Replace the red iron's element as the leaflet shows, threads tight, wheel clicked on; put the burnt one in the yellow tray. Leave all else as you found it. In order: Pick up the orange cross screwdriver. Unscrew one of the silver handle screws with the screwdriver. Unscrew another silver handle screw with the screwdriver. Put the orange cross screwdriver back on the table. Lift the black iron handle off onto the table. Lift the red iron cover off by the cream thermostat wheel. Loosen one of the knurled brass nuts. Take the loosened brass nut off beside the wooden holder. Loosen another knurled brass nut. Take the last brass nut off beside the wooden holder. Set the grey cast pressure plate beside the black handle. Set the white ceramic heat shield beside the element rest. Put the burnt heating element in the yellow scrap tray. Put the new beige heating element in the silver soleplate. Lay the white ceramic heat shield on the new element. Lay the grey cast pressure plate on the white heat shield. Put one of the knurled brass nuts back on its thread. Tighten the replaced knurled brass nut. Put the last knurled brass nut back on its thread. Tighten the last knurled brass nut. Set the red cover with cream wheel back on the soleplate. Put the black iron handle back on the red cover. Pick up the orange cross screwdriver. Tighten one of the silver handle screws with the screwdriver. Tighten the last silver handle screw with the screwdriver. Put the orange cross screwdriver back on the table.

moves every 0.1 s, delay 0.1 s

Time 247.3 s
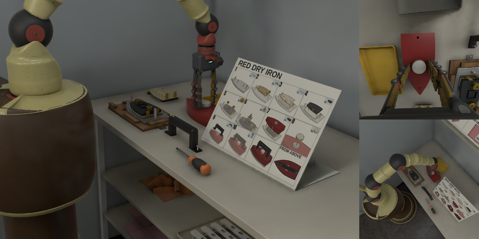C522 R526659696500600500416500446056e461512663

R495480499500510500500
R491478498500519500500
R486483497500532500500
R482492496500543500500
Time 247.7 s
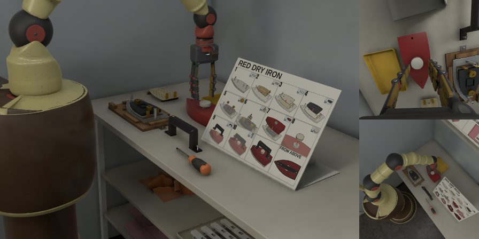C522 R523651696500600500406500465052e457507662

R480497496500548500500
R479498496500549500500
R479499496500550500500
R479498496501550500500
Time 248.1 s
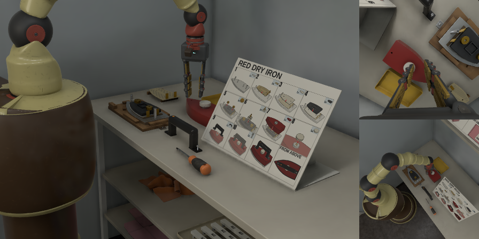C522 R515650694501600500407501536031e452503660

R479498495501550501500
R479499495500551501500
R479499496500551501500
R479498496500550500500
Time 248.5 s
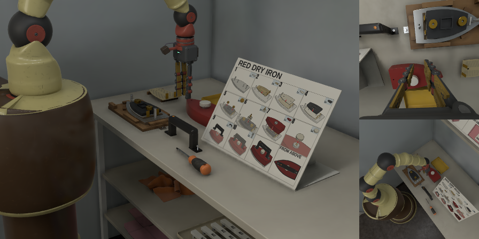C522 R506650693500600500458500591031e448500659

R479498495500550500500
R479498495501550500500
R480499495501550500500
R480499496501550501500
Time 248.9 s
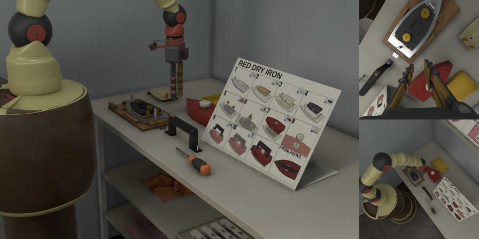C522 R497650691501600500531500595031e442497658

R479499496500550501500
R479498496500551500500
R479498495500551500500
R480498495501550500500
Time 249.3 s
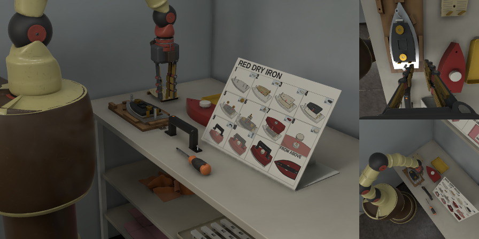C522 R488650689501600500589500546031e438495657

R479499495501550500500
R479499495501550501500
R481498496500548501500
R483498496500543500500
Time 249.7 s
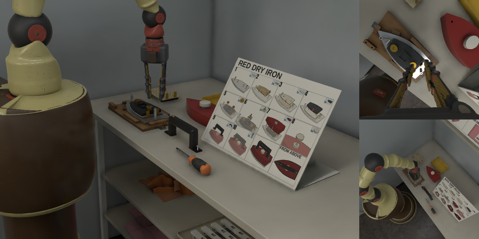C522 R479650688500600500596500473031e433492656

R487499497500531500500
R492499498501519500500
R496499498500509501500
R499499498500503501500
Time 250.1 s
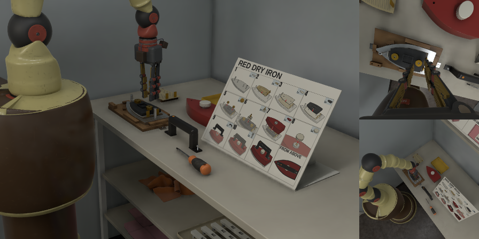C522 R474650687500600500577500437031e430491655

R500498499
hold
hold
hold
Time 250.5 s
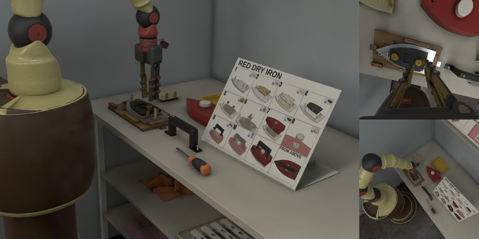C522 R474650687500600500577500436031e430491655

R499509500
R499519501
R499521500
R501515500
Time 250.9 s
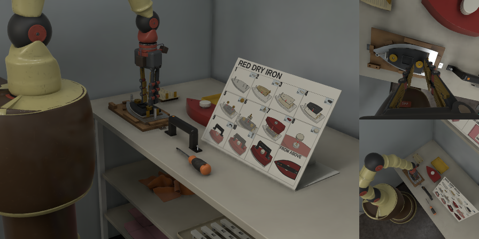C522 R474656687499600500577500436031e432494657

R500507499
hold
hold
R499498499500499499485
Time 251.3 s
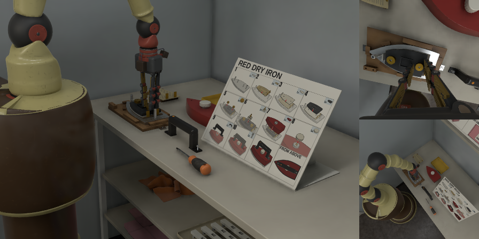C522 R474659687500600500577500436031e435496659

hold
R500499499500500500500
hold
hold
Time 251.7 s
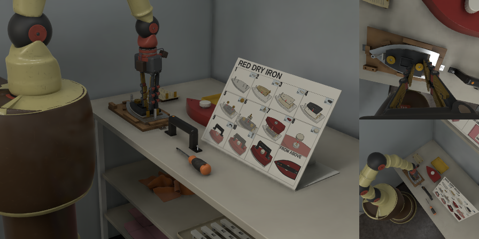C522 R474659687500600500577500437025e435496659

hold
hold
hold
R499498499500500500490
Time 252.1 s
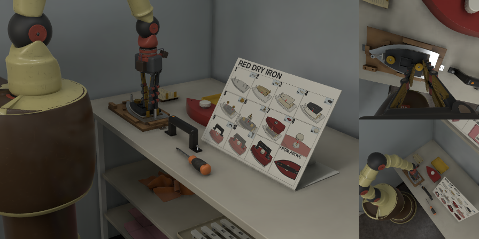C522 R474659687500600500577500437023e435496659

hold
hold
hold
hold
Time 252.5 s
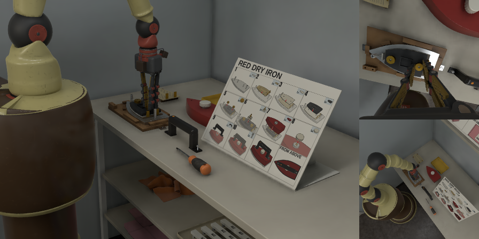C522 R474659687500600500578500437022e435496659

hold
R499498499500478500500
R499498499500455500500
R499498500500446500500
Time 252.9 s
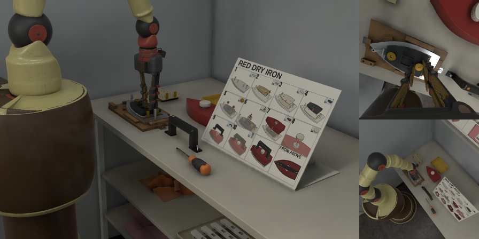C522 R474659687500600500590500456022e435496659

R499498500500445500500
R500498500500445500500
R500498499500445500500
R500498500499445500500
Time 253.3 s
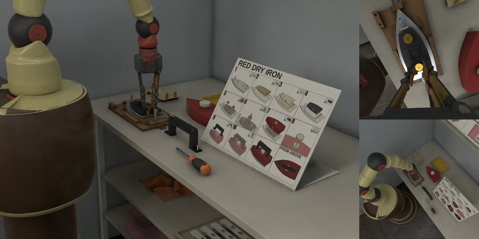C522 R474659687500600500593500536022e435496659

R500498500499445500500
R500498500500446500500
R500498499500446500500
R500498500500445500500
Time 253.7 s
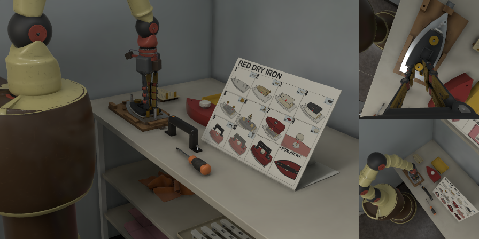C522 R474659687500600500527500596022e435496659

R500498500500445500500
R500498500500445500500
R500498500500445500500
R500498500500445500500
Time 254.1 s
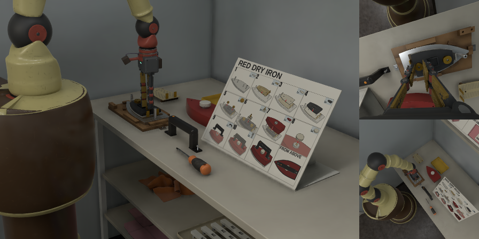C522 R474659687500600500456500590022e435496659

R500498500500446500500
R500498500500446499500
R500498500500445499500
R500498500499445499500
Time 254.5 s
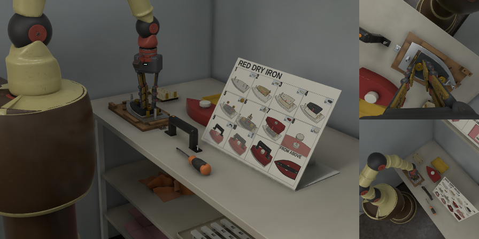C522 R474659687500600500404500529022e435496659

R500498500499445499500
R500498500500445500500
R499498500500445500500
R499498500500445500500
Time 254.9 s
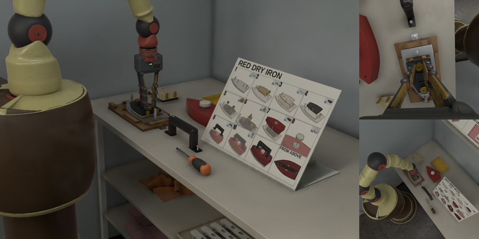C522 R474659687500600500414500448022e435496659

R499498500500445500500
R499498500500446500500
R499498500500446500510
R499498499500445500508
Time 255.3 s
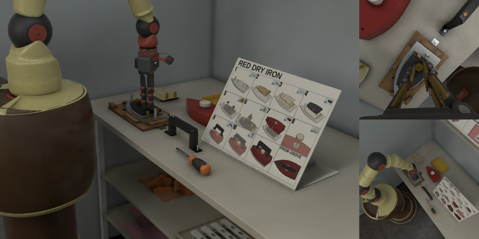C522 R474659687500600500480500402022e435496659

R499498499500452500500
R499498499500491500500
R499499499500532500500
R499499499500551500500
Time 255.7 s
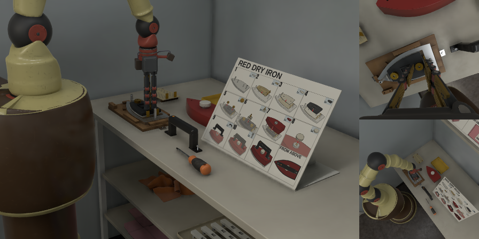C522 R474658687500600500516500401031e435496659

R500499499500555500500
R500498499501555500500
R500499499501555500500
R500499499500555500500
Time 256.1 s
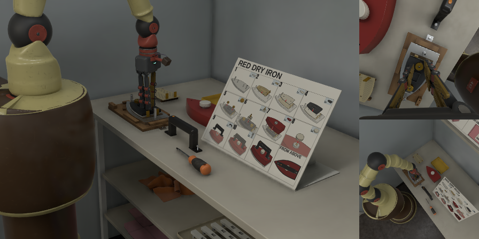C522 R474658687500600500438500421030e435496659

R500499499500555500500
R499498499500555500500
R499498499501554500500
R500498499501554500500
